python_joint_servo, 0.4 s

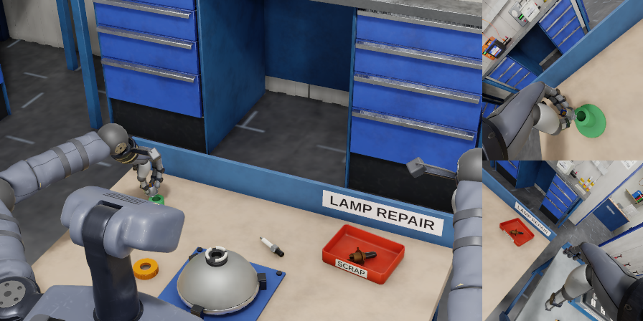R joints 7 110 21 89 108 -80 7, 450 -499 320, 0 0 -100, 100 0 0, 96, tips 15 -12 123, 21 106 124, 4 106 125, -13 107 122, -28 104 102. L joints 96 43 -95 74 79 -57 26, 702 265 79, 0 0 -100, -99 15 0, 18, tips 15 -30 124, 24 -63 125, 6 -63 125, -10 -40 66, -21 -39 60. Torso joints 543. Camera -762 -521 1251, 78 29 -56, 33 -94 -3
right.servo_j([0.125, 1.928, 0.371, 1.560, 1.886, -1.404, 0.118])
right.gripper.move(0.096)
right.move_thumb(0.015, -0.012, 0.123)
right.move_index(0.021, 0.106, 0.124)
right.move_middle(0.004, 0.106, 0.125)
right.move_ring(-0.013, 0.107, 0.122)
right.move_little(-0.028, 0.104, 0.102)
left.servo_j([1.676, 0.752, -1.653, 1.287, 1.380, -0.987, 0.459])
left.gripper.move(0.018)
left.move_thumb(0.015, -0.030, 0.124)
left.move_index(0.024, -0.063, 0.125)
left.move_middle(0.006, -0.063, 0.125)
left.move_ring(-0.010, -0.040, 0.066)
left.move_little(-0.021, -0.039, 0.060)
torso.move(0.543)

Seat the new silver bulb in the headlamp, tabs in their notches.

left.gripper.move(0.001)
left.move_thumb(0.015, -0.031, 0.125)
left.move_index(0.024, -0.059, 0.126)
left.move_middle(0.006, -0.059, 0.126)
left.move_ring(-0.010, -0.040, 0.067)
left.move_little(-0.021, -0.039, 0.059)
